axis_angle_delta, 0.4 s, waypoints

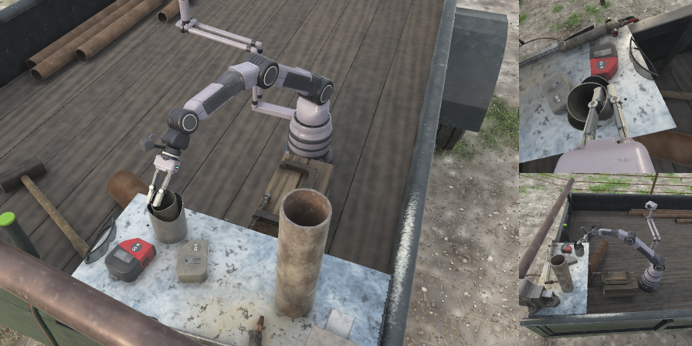R 696 -205 973, 76 -6 -65, -5 -100 3, 7. Camera 1220 272 1735, -65 -26 -71, -37 93 0

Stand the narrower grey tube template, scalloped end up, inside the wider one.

position: -0.1 0.4 -0.2; rotation: 0.79 0.55 0.28 0.4; gripper: 0.0
